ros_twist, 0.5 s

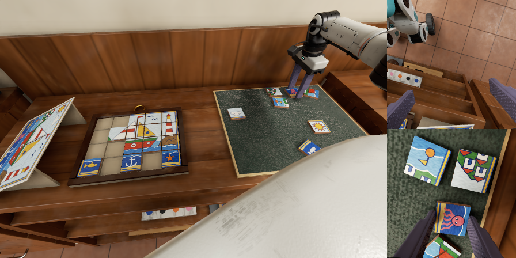R 425 -709 29, -5 -12 -99, 92 -38 0, 55. L 280 359 284, 0 0 -100, 0 100 0, 128. Base. Head -30 50. Camera 137 -39 466, 56 -32 -77, -50 -87 0

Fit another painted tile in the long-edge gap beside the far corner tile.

right_twist: {linear: {x: 0.003, y: 0.069, z: 0.054}, angular: {x: 0.00, y: 0.00, z: 0.00}}
right_gripper: {position: 0.045}
left_twist: {linear: {x: 0.000, y: 0.000, z: 0.000}, angular: {x: 0.00, y: 0.00, z: 0.00}}
left_gripper: {position: 0.128}
cmd_vel: {linear: {x: 0.000, y: 0.000}, angular: {z: 0.000}}
head: {pan: 0.00, tilt: 0.00}
